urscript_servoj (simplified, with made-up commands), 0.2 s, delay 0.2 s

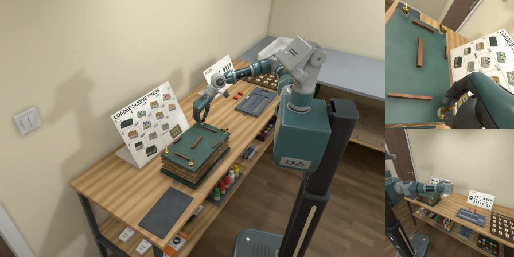R joints 99 84 -112 110 -77 43 154, 468 -293 150, -1 1 -100, 71 70 0, 11, tips 9 34 123, 23 59 125, 7 62 127, -10 41 64, -21 40 59. Torso joints 715. Base. Camera 190 928 1062, 20 -76 -61, -97 -26 0
servoj([1.7223, 1.4582, -1.9496, 1.9265, -1.3501, 0.7484, 2.6885])
rq_move(225)
set_thumb([0.009, 0.034, 0.123])
set_index([0.023, 0.059, 0.125])
set_middle([0.007, 0.062, 0.127])
set_ring([-0.010, 0.041, 0.064])
set_little([-0.021, 0.040, 0.059])
set_torso([0.715])
set_base([0.000, 0.000, 0.0000])

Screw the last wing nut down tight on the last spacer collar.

servoj([1.6558, 1.3493, -1.8828, 1.7191, -0.9820, 1.0091, 1.9706])
rq_move(229)
set_thumb([0.015, 0.034, 0.124])
set_middle([0.006, 0.057, 0.125])
set_base([0.000, 0.000, -0.0006])
